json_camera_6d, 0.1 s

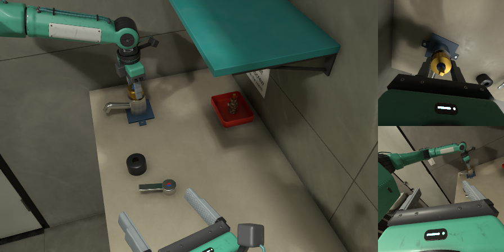R -43 127 494, -58 -52 62, 78 -16 60, 110. L -177 -118 1062, 1 70 71, 50 62 -61, 48. Base. Camera 773, -1 -70 -72
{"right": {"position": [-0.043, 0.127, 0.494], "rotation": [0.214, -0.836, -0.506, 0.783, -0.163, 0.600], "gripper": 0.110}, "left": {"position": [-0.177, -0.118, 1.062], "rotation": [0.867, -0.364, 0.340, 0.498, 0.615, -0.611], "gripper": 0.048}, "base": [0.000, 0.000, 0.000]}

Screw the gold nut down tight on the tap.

{"right": {"position": [-0.043, 0.127, 0.495], "rotation": [0.215, -0.834, -0.507, 0.783, -0.163, 0.600], "gripper": 0.110}, "left": {"position": [-0.177, -0.119, 1.062], "rotation": [0.866, -0.365, 0.341, 0.499, 0.620, -0.605], "gripper": 0.060}, "base": [0.000, 0.000, 0.000]}
